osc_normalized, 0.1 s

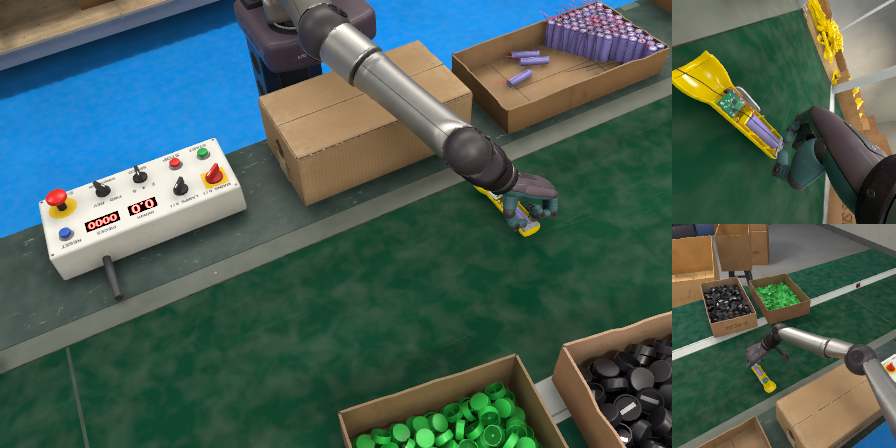R 780 161 25, 34 1 -94, -3 100 0, 5, tips 18 31 105, 18 59 107, 6 43 73, -10 40 66, -21 39 59. Camera 1391 -418 971, -63 21 -75, 42 90 -10

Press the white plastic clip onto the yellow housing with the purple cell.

[-0.001, 0.000, -0.008, 0.000, 0.000, 0.000, 0.92, -0.002, -0.019, 0.016, -0.005, 0.024, 0.013, -0.003, 0.000, 0.018, -0.002, 0.000, 0.016, 0.000, 0.000, 0.011]
